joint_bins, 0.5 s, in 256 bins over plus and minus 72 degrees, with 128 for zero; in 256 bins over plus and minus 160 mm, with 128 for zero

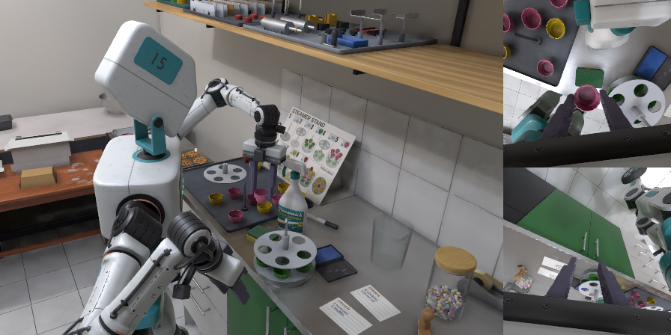R joints 135 114 -88 131 120 -105 -17, 263 -369 212, 34 37 -87, -73 68 0, 44. L joints 123 33 -102 105 120 -89 -57, 396 114 190, -3 -3 -100, 82 -58 -1, 51. Torso joints 385. Base. Camera 197 -1117 878, 12 89 -43, 99 -12 2

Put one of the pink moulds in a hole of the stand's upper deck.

128 128 128 128 128 128 128 87 121 94 126 103 124 134 131 90 129 128 128 128
